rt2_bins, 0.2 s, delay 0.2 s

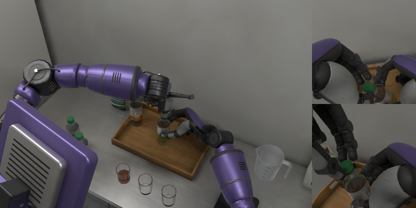R 844 -49 122, -28 77 -57, 94 34 0, 54, tips 26 42 218, 41 121 219, 11 122 219, -17 75 98, -39 73 89. L 839 -41 234, -1 -3 -100, -86 -51 2, 37, tips 27 -50 218, 41 -113 220, 11 -114 219, -17 -70 115, -37 -68 105. Camera -193 -586 1491, 61 34 -72, 49 -87 0

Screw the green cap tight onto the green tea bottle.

0 128 128 128 128 128 128 196 128 128 128 128 128 128 128 128 128 128 128 128 128 128 128 128 128 126 129 128 139 229 128 124 128 128 130 128 128 134 128 128 128 128 128 128 128
